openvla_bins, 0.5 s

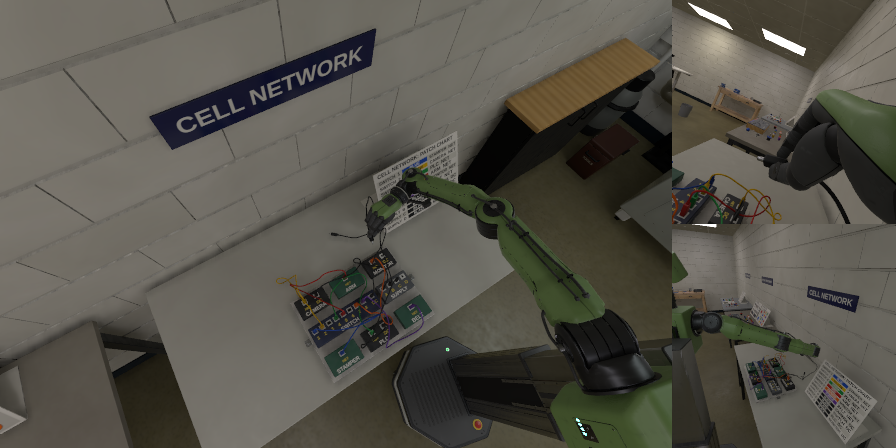R 118 32 1035, -43 80 43, -61 9 -78, 1, tips 17 36 125, 16 59 125, 6 45 63, -11 43 57. Base. Camera 2116, 2 -42 -91

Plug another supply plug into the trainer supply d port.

166 155 137 164 71 96 0 128 130 127 128 127 128 128 128 127 128 128 127 128 128 128
